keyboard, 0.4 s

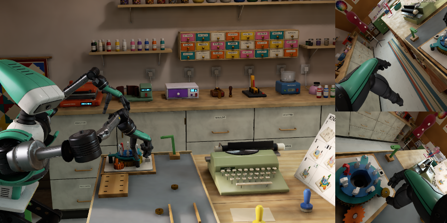R -129 619 1776, 0 100 0, 82 0 57, 29, tips 11 25 124, 23 69 125, 6 69 125, -10 41 63, -22 40 57. L -272 501 2128, 0 100 -1, -100 0 -8, 96, tips 15 12 123, 21 -106 124, 4 -106 125, -13 -107 122, -28 -104 102. Base. Camera 701, 0 23 97, 100 2 0

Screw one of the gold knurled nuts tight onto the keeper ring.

R> a6 w7 x1 thumb 5 0 0
